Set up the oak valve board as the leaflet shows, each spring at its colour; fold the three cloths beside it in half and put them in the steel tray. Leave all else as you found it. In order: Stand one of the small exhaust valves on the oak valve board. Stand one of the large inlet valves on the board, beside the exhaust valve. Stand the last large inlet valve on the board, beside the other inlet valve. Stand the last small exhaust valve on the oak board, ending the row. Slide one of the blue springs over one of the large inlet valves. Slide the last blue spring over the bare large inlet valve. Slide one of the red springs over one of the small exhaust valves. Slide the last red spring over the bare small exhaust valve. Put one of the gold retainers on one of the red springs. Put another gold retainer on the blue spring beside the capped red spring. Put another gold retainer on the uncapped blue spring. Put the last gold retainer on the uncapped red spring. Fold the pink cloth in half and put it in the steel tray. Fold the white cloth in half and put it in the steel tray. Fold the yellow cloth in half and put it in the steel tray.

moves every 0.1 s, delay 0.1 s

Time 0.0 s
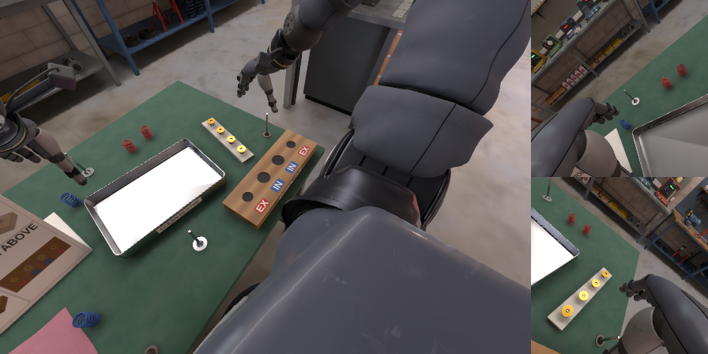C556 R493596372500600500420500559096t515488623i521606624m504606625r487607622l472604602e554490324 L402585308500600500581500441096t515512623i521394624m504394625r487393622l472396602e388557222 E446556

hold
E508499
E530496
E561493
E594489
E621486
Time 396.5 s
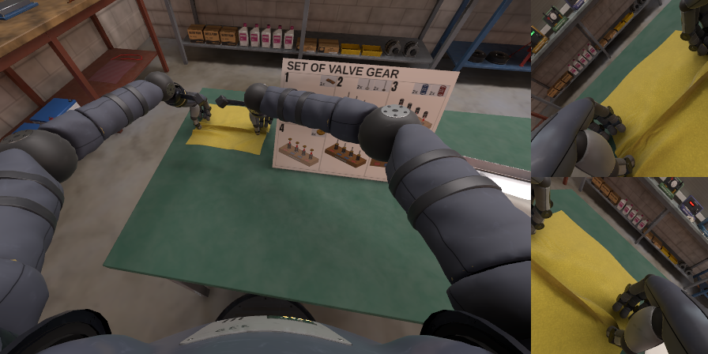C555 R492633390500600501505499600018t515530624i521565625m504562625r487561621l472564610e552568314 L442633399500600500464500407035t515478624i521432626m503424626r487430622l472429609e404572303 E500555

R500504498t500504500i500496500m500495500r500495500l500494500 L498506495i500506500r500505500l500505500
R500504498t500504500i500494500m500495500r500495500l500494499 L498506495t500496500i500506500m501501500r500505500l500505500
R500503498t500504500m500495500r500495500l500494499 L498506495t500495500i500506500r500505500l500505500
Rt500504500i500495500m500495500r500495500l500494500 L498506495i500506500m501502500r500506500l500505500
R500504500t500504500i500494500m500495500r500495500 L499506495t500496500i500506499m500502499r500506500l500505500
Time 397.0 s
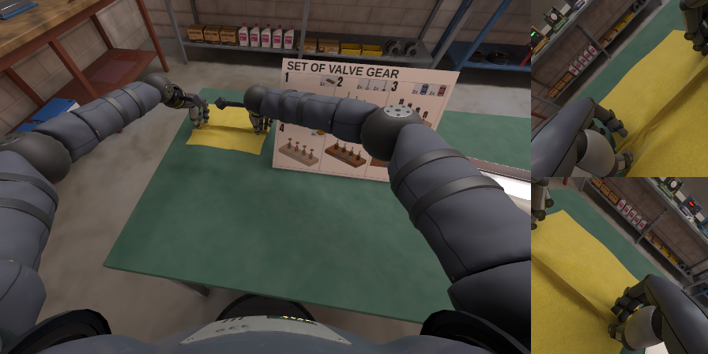C555 R492633388500600502505498600007t515535624i521559626m504554625r487553622l472554609e553567314 L442633397500600501464501407027t515472624i521440626m504419626r487438622l472437609e402572302 E500555

Rt500505500i500494500m500495500r500495500l500495500 L499506494t500496500i500507499m500502499r500506500l500505500
Rt501506500i500494500m500494500r500495500 L498506494t500496500i500507500r500506500l500505500
R501504500t501503499i500493499m500498499 Lt501496500m501500500r500506500l500505500
Rt501502499i500493499 Lt501496500i500502499m500499500r500506500l500505500
Rt500506498i500497499m500496498 L499506498t500495500r500506500l500506500
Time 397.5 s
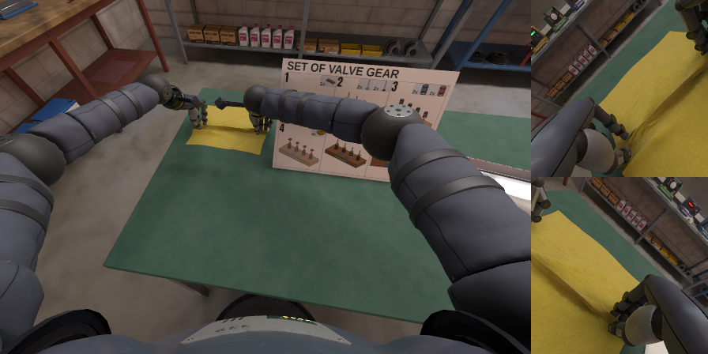C555 R492633389501600502505498600001t515536625i522552626m504552626r487547622l472549609e553567314 L442633395501600500464500407019t515466625i521444627m504420625r487447622l472444609e401572301 E500555

Rt501513497i499495498m500495498 Lt500495500r500506500l500506500
Rt501519494i499492496m501493497 Lt500495500l501505500
Rt502522492i499491496m501493497 Lt500494499i500502499
Ri499491496 L499505499t500493499
R500505500t502522492m500492497
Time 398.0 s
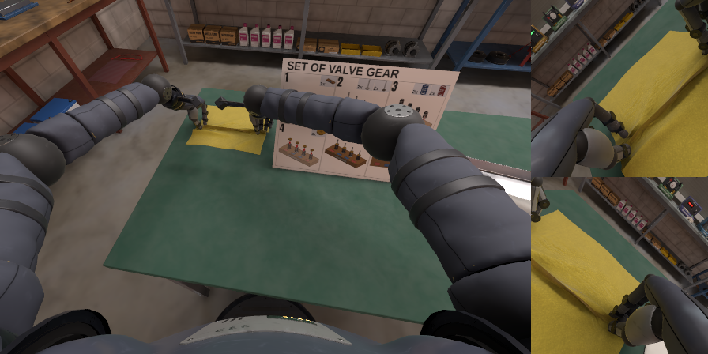C555 R492633389500600502505498600000t515537625i522551626m504551626r487547622l472549609e553567314 L441633395500600500464500407016t515461625i521441626m504420625r487453622l473451609e401572301 E500555

Lt500493500
Lt500493498i499507498m500502500r500484500l499488500
Ri499490496 Lt501487495i499510497m500504500l500485500
Lt502481491i499514495m500506499r500488499
hold
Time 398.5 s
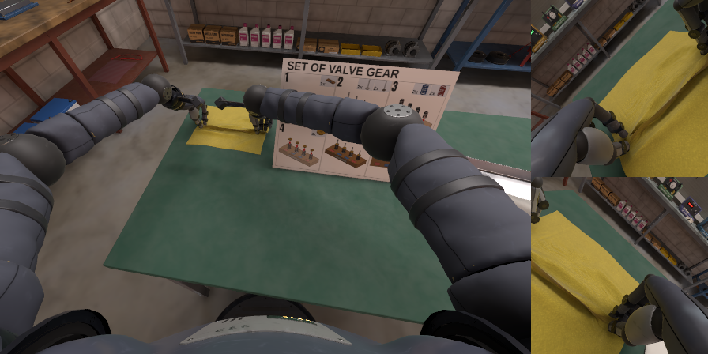C555 R492633389500600502505498600000t515537625i522550625m503550626r487547622l472549609e553567314 L441633395500600500464500407009t515457624i521442626m504423625r487439622l473438609e401572301 E500555

Rt502523492 Lt501484494i499513496l500499500
Rm501493497 L499505499
hold
Ri498490496m501492497 Li499514495
Rm501492496 Lm500501500l500501500
R500503499i498489496 L498503500499499501500r500501500
R500499498499499500500t502523492 L498500500500498501500
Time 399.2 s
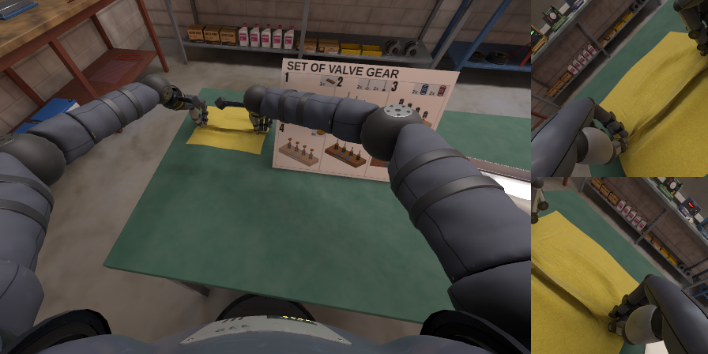C555 R492633389500600502505498600000t515538625i522550626m503550626r487547622l472549609e553567314 L442633395500600500464500407006t515455624i521441627m504426624r487439621l472437609e401571301 E500555

R499494498499498500500 L498494500500498500500
R498488499500498500500 L498488500500497500500t502486494
R498483498500497500500 L498483500501497500500
R498481497 L498481500502497500500
R497481497502499500500 L498480500502498499500
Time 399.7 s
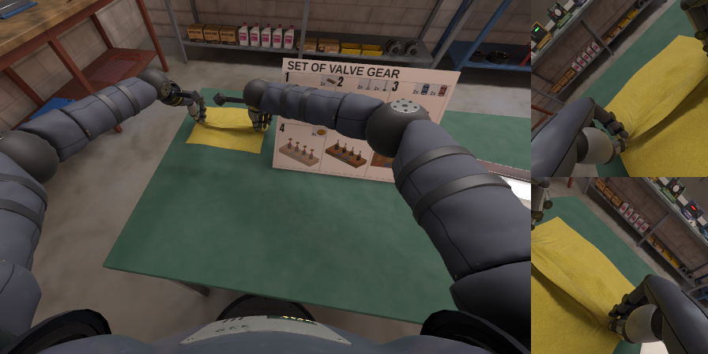C555 R491627387501600501501499600000t516539625i522552626m503549626r487547622l472549609e555564314 L441627395500600501468501405004t514453623i521442627m504427624r487440621l472438609e398568300 E500555

R496481497503500500500 L497481499503500499500
R496481496503501500500 L496481498503501499500
R496480496502501500500e502487501 L496481498503501499500
R496481496502501500500e501487501 L496481498502502499500
R497482496503501500500e501489501 L496481498502502499500
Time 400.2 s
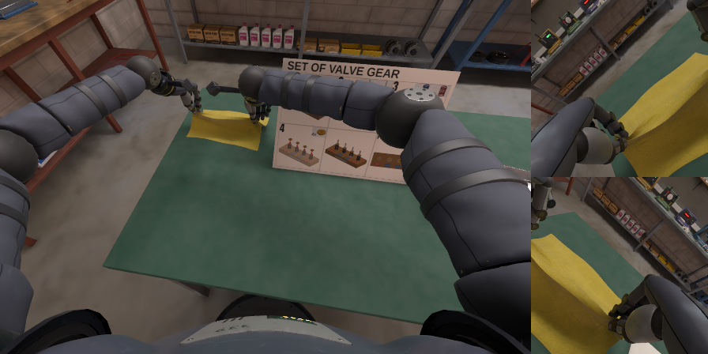C555 R489615386501600507502493600000t516539625i522552626m503549626r487547622l472549609e557558315 L439616394502600506468507406004t514453623i521442627m504427624r487440621l472438609e394565297 E500555

R497482494503501500500 L497482496503501499500
R497482493503501500500 L497482494503500499500
R497483491503501500500 L498483491503500499500
R497484490503500500500 L498483490503500499500
R497485488503500500500 L498485489503501499500
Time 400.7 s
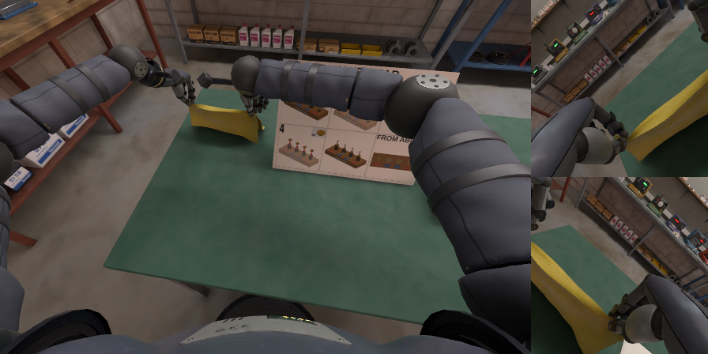C555 R487607382501599512504488599000t516539625i522552626m503549626r487547622l472549609e559554315 L437607392504599511467512406003t514453623i521442627m504427624r487440621l472438609e388562293 E500555

R498484488503500500500 L498485488503501499500
R498484488503500500500 L498484488503500499500
R498485488503500499500 L498484488503500499500e489492490
R497484488503500499500e503489499 L498484488503500499500
R497484488503500500500e503488499 L497485487503500499500
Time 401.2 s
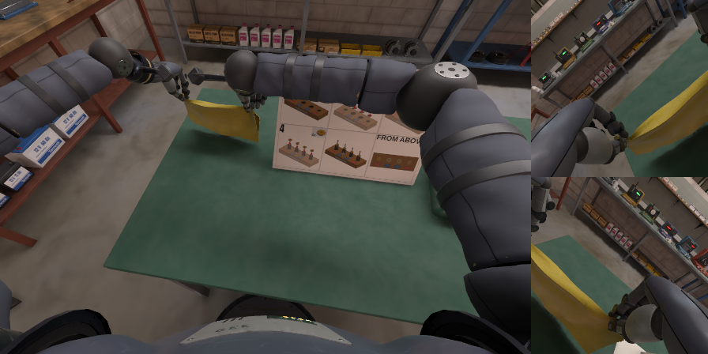C555 R486599376501598518503482598000t516539625i522552626m503549626r487547622l472549609e561549315 L436598385506598518467518407003t513453623i521442627m504427624r487440621l472438609e381559287 E500555

R498486488503500500500 L498486489502500499500
R499489490503500500500 L499488490502500499500
R500491493502500500500 L499491493502500499500
R499494495 L499494495
R499497497
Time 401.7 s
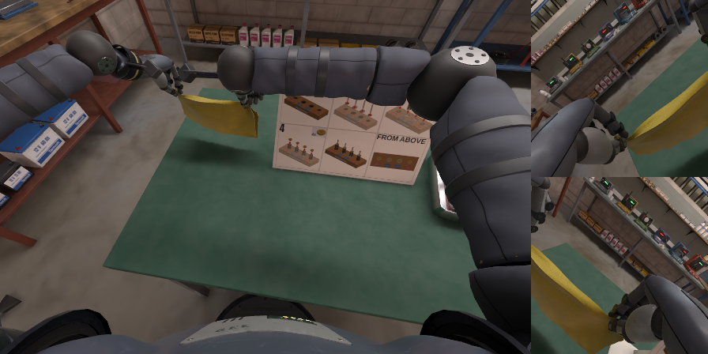C555 R485592371501597523503477597000t516539625i522552626m503549626r487547622l472549609e562545314 L435592380507597522468523408003t513452623i521442627m504427624r487440621l472438609e377558282 E500555

R500499499500500500500 L500499499
hold
hold
R500500500
hold
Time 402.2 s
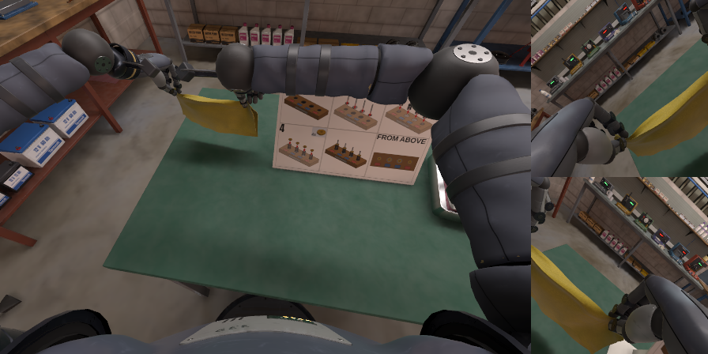C555 R485591370501597523503477597000t516539625i522552626m503549626r487547622l472549609e563545314 L435591380507597522468523408003t513452623i521442626m504427624r487440621l472438609e377558282 E500555

hold
hold
hold
hold
hold
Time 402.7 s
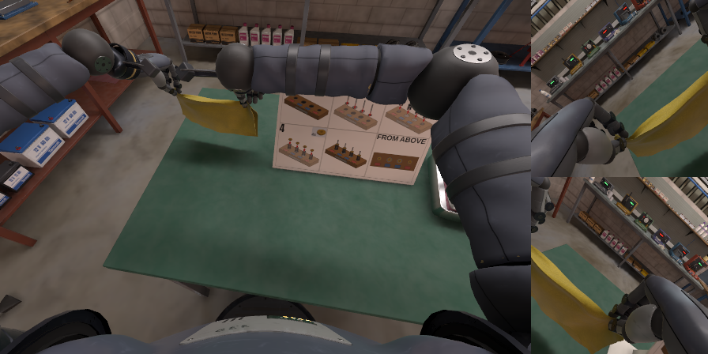C555 R485591371501597523503477597000t516539625i522552626m503549626r487547622l472549609e562545314 L435591380507597522467523408003t513452623i521442627m504427624r487440621l472438609e377558282 E500555

R500499495501500500500 L500499495501500500500
R501498490501499500500 L501498489501499499500
R502497484502498500500 L501497482502499499500
R502497479503498500500 L501497476502499499500
R502497476503498500500e506496499 L501497472502498499500
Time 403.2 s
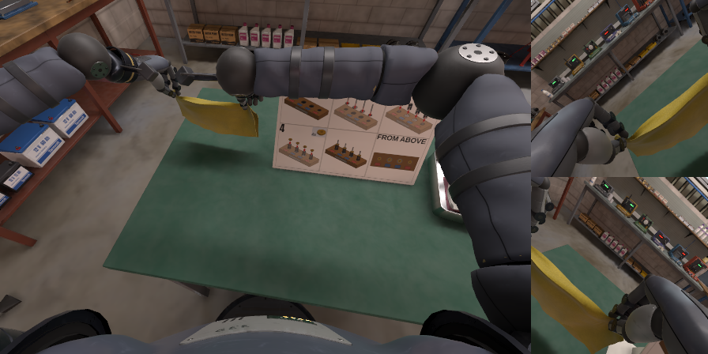C555 R485591365501597526501474597000t516539626i522552626m503549626r487547622l472549609e565545314 L436591374508597524469526409003t513452623i521442626m504427624r487440621l472438609e373558276 E500555

R502496474502498500500e508492498 L502497470503498499500
R504496474502498500500 L504497471503498499500
R508497476502498500500 L507497472502498499500
R512498480502497500500 L511497475502498499500
R516499483 L516498478501498500500
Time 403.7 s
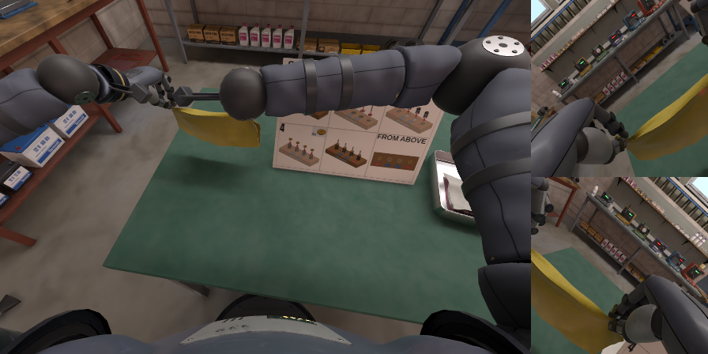C555 R489588351499595531497469595000t516539626i522551626m503549626r487547622l472549609e572542313 L439588358509595530473532409003t513452623i521442626m504427624r487440621l472438609e368558267 E500555

R520499485501498500500 L520499481500498500500e501498503
R524499487501497500500 L524499484500498500500e505498510
R527499489 L526499485501497500500
R528500490500498500500 L527500485
R527500490500497500500 L527500486500498500500
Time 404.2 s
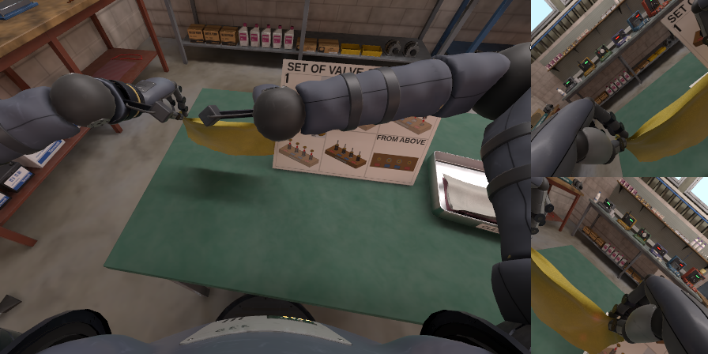C555 R502589344497595532493467594000t516539626i522551626m503549626r487547622l472549609e586543308 L451589348508594532478533408003t513452623i521442626m504427624r487440621l472438609e371559272 E500555

R527499490501497500500e530498485 L528499486500497500500
R527499490501498500500 L528499486e516501524
R528499490500498500500 L528499486501498500500
R528500490500497499500 L527499486501497500500
R527500491 L527500485
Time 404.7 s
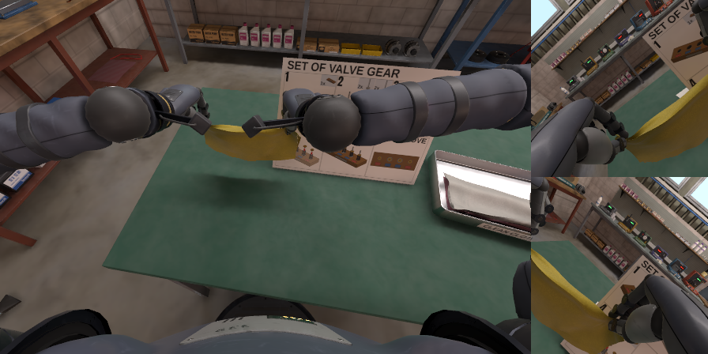C555 R516587339496594533489466594000t516539626i522551626m503549626r487547622l472549609e603542299 L465587342507594533482534408003t513452623i521442626m504427624r487440621l472438609e380560285 E500555

R524500492500498500500 L524500487500498500500
R520500493500498500500e522501481 L519500490
R514500494e517499486 L514500492500499500500
R509499496500499500500e510500490 L509500495
Re505500495 L504500497500499500500
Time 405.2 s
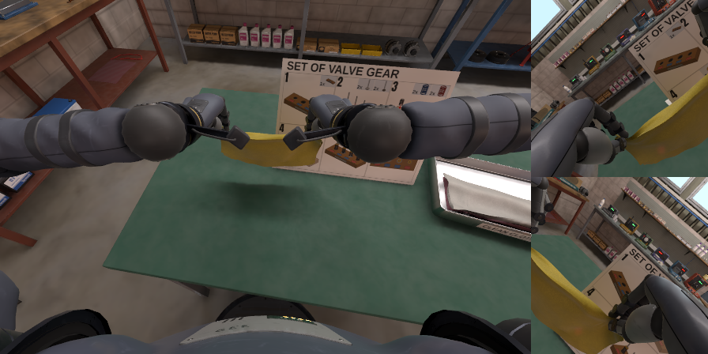C555 R526588335495594534486466593000t516539626i522551626m503549626r487547622l472549609e613543290 L476588336506594534485534407003t513452623i521442626m504427624r487440621l472438609e388561294 E500555

R501500500
L500500500
hold
hold
hold
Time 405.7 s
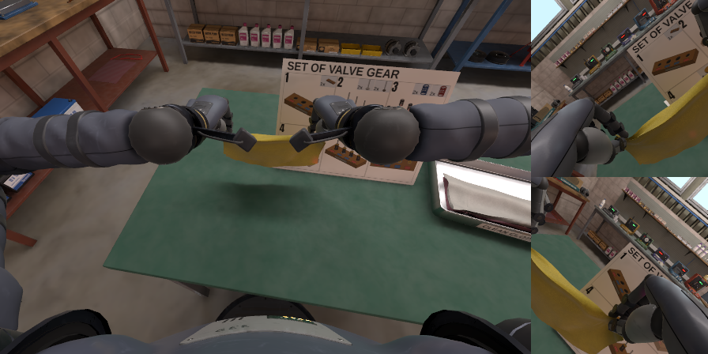C555 R527588335495594534485466593000t516539626i522551626m503549626r487547622l472549609e614543290 L476588335505594534485534407003t513452623i521442626m504427624r487440621l472438609e389562295 E500555

hold
hold
hold
B498500503
B488500514
R500499499501500500500 B473499530
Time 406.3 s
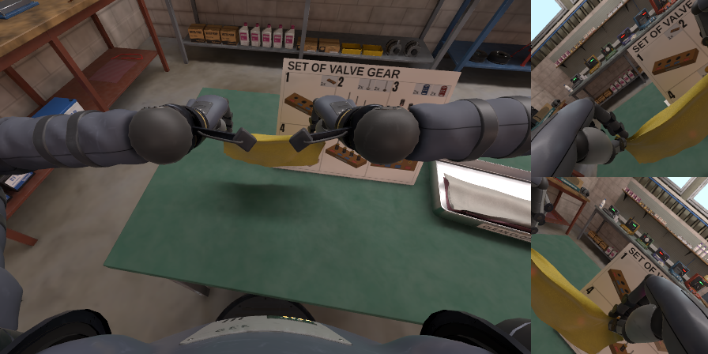C556 R527588335495594533485466593000t516539626i522551626m503549626r487547622l472549609e614543288 L476588335505594533485534407003t513452623i521442626m504427624r487440621l472438609e390561296 E500555

R498497495 L498498495 B460498547
B450497557
R497497495 B445497562
L500499499 B445497562
R502501502 B450497557
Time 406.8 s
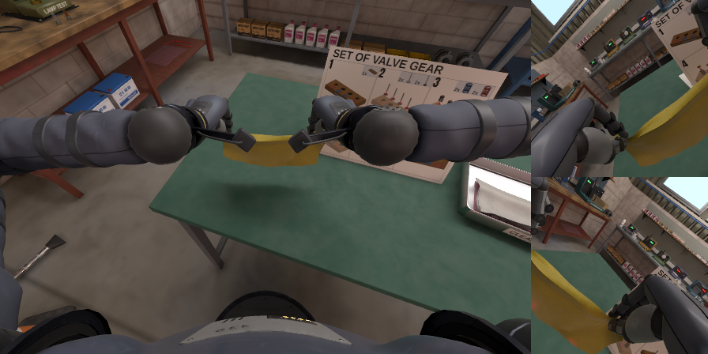C555 R527588335495594534485465593000t516539626i522551626m503549626r487547622l472549609e614544291 L476588336506594534485534407003t513452623i521442626m504427624r487440621l472438609e390562295 E500555

B459498546
L501501502 B472499530
R502501502 L501501503500500500500 B487500512
L503502504 B498500498
R503503505 B501500488
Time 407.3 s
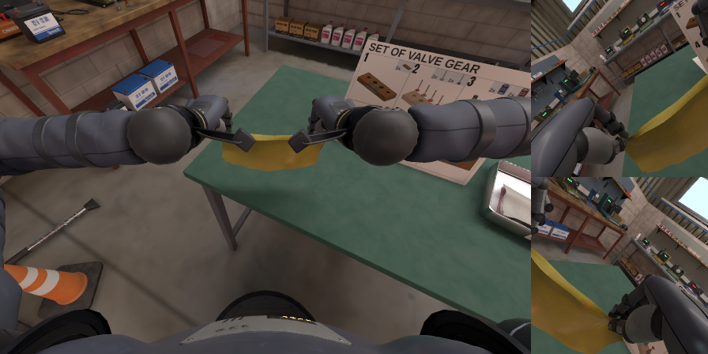C555 R527587336495594535485465593000t515539626i522551626m503549626r487547622l472549609e614544291 L476588336506594534485535407003t513452623i521442626m504427624r487440621l472438609e389562295 E500555

B501500480
B500500472
R501498496 L500498497 B500500463
L501499500 B500500455
B500500448
